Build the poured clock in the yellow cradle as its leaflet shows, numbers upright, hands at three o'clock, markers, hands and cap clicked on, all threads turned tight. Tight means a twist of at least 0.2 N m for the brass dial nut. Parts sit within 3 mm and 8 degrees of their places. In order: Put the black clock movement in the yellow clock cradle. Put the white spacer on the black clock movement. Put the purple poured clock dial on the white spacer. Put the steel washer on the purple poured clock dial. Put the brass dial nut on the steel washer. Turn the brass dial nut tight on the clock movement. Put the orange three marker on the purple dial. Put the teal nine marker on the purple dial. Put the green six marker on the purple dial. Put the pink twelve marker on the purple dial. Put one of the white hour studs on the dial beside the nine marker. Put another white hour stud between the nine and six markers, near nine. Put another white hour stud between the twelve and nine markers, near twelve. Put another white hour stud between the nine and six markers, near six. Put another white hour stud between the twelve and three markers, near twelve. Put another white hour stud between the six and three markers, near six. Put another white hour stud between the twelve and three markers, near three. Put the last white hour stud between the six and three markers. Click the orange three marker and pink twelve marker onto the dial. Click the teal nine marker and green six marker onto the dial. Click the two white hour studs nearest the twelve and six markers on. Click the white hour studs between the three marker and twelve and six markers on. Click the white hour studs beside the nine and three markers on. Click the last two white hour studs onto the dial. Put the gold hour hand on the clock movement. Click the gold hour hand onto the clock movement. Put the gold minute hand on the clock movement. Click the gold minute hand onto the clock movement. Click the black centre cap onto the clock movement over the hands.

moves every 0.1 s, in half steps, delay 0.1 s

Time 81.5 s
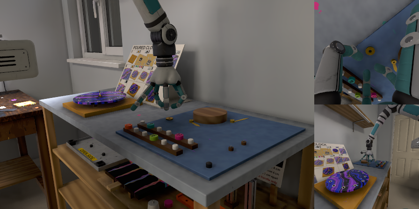C514 R506559477500600500557500418035t500475633i612464630m515521632r485521633l387463629e455415439

R511530506
R506530503
R502528498
R500522498
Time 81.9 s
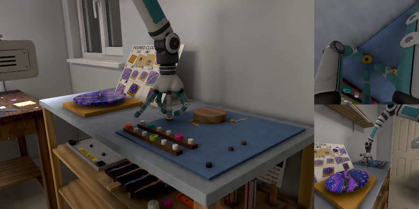C514 R508566478500600500557500418035t500475633i612464630m515521632r485521633l387463629e459421441

R498514498
R498506498
hold
R500498498
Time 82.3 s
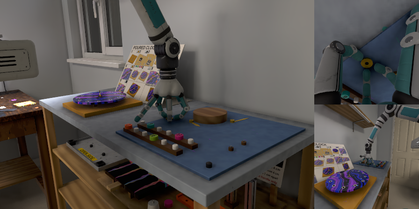C514 R508569478500600500557500418035t500475633i612464630m515521632r485521633l387463629e460424442

Rt500502500i501499499m499499500r501499500
Rt500505500m497496500r503496500
hold
Rt500505500m497496500r503496500
Rt500504500m497496500r503496500
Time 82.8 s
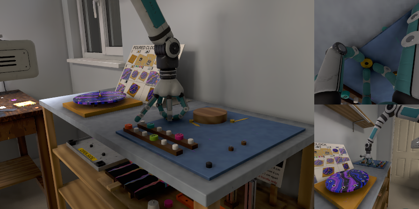C514 R508569478500600500557500418026t500479633i612463630m513517632r487517633l387463629e460424442

Rt500504500m497496500r503496500
Rt500505500m497496500r503496500
Rt500501499m500499499r501499499
Rt500502497i499501501m498498497r502497497l501501501
